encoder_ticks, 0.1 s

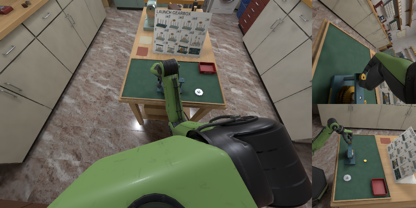R joints 17 -1 119 -94 -40, 535 -170 128, 19 -37 -91, 85 52 -3, 9, tips 16 31 124, 15 64 125, 7 45 63, -10 42 56. Torso joints 685. Base. Camera 111 -18 639, 43 -13 -89, -29 -96 0
2241,2033,3402,977,1590,9,16,31,124,15,64,125,7,45,63,-10,42,56,685,0,0,2048

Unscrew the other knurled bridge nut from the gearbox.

2213,2016,3420,1011,1393,0,16,35,123,16,60,124,7,44,63,-10,43,56,685,0,0,2048
